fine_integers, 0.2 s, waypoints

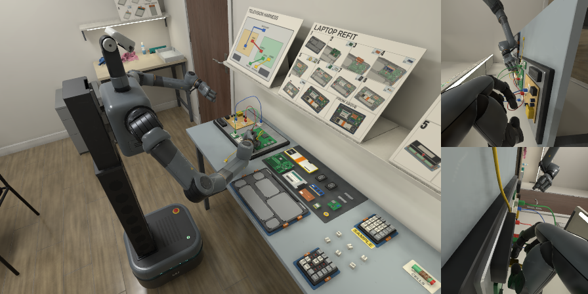R 636 -136 45, 87 11 -48, -1 98 21, 1, tips 15 33 107, 25 57 110, 6 45 63, -14 42 57. L 603 298 114, 71 -31 -64, 25 95 -19, 5, tips 17 -31 108, 25 -61 109, 6 -44 75, -13 -40 67. Base. Camera -11 -1042 877, 33 71 -62, 89 -46 -6
63599,-13636,4502,1145,20712,2246,82,1491,3344,10746,2479,5664,10963,560,4486,6338,-1351,4235,5652,60306,29753,11450,1991,22752,-3521,465,1737,-3149,10751,2524,-6123,10902,560,-4405,7488,-1312,-4046,6674,0,0,0

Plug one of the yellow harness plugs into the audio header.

63650,-13656,4338,1162,20723,2236,465,1491,3044,10745,2479,5964,10963,560,4489,6330,-1328,4156,5699,60345,29754,11436,1991,22756,-3522,453,1732,-3162,10748,2533,-6117,10906,560,-4406,7498,-1318,-4046,6684,2,-2,0
